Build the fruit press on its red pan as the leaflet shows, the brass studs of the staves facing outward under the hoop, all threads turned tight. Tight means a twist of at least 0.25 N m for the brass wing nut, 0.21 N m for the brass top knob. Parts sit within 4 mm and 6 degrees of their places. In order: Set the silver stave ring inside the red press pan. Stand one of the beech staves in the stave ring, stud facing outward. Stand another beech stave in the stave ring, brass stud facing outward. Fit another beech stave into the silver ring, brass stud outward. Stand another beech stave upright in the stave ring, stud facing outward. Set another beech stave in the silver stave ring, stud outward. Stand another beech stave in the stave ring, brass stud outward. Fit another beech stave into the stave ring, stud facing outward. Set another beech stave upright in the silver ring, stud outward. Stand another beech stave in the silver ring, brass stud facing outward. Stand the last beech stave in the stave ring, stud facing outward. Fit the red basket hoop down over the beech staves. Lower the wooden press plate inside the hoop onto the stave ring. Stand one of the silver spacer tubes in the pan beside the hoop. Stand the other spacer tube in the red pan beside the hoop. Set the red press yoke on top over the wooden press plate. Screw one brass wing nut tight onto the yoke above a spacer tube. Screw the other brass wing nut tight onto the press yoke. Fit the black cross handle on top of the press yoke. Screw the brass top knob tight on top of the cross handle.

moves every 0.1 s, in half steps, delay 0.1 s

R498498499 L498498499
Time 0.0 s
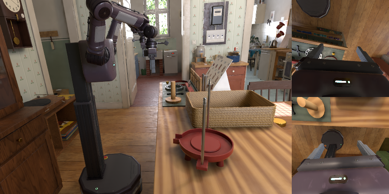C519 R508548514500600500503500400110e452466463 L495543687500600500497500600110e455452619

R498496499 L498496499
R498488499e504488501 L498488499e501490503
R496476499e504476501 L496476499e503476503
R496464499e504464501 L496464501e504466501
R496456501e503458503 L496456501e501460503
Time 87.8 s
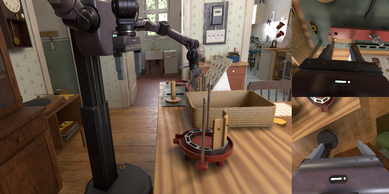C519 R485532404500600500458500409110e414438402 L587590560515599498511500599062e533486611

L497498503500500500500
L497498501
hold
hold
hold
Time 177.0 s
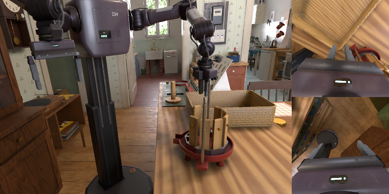C519 R432532385500600500424500435110e367438413 L566570454503600508543506410028e559468515

L499500502
hold
L500500500
L498500499
L497500501
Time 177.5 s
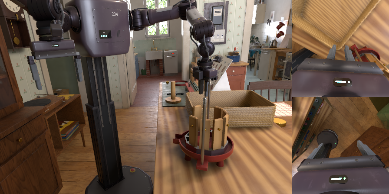C519 R432532385500600500424500435110e367438413 L566571453503600508543506410028e559468514

hold
hold
hold
B498502503
B492510513
B483521529
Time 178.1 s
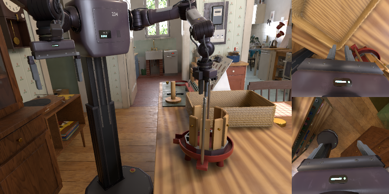C519 R432532385500600500424500435110e367438413 L566571454503600508543506410028e559468515

L504498514500500500500 B474532545
B468539555
B466542558
B467540556
B472534548
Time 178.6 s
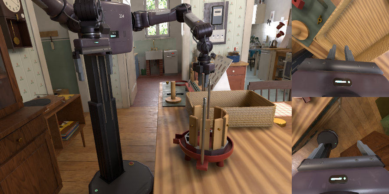C519 R459532411500600499437499423110e388437426 L578571501502600509558506419028e560468559

B480524534
L493498483 B490511517
hold
hold
hold
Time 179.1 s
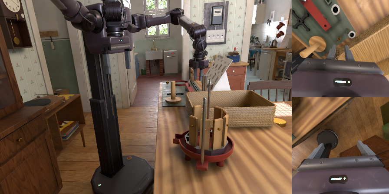C519 R471532428500600499445500416110e401438436 L581571530501600509566506425028e557469585

hold
hold
hold
hold
hold
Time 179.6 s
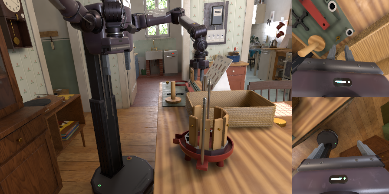C519 R472532427500600500445500416110e401438435 L581571530501600509566506425028e557468586

hold
L497498501
L498494518
L499490540
L499488570501496498500
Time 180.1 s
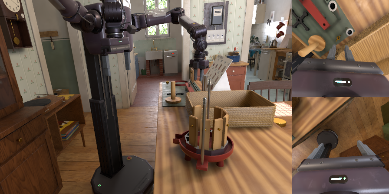C519 R471532426500600500445500416110e401438435 L581570531501600510566507425028e557468589

L500486596504490499500
L509486613509484499500
L518490623512478496500
L527494626513472494500e486496563
L536496625515468493500e486496550
